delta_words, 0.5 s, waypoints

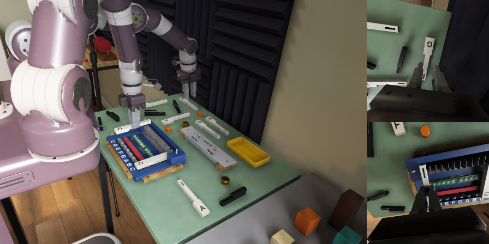R -150 478 794, 1 100 0, 55 0 -83, 11. L 51 488 1081, 10 99 6, 85 -12 51, 27. Base. Camera 541, 2 50 86, 100 -5 0

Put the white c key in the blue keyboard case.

R left 1 down 22 cw 1 close 3 L down 32 B499500500
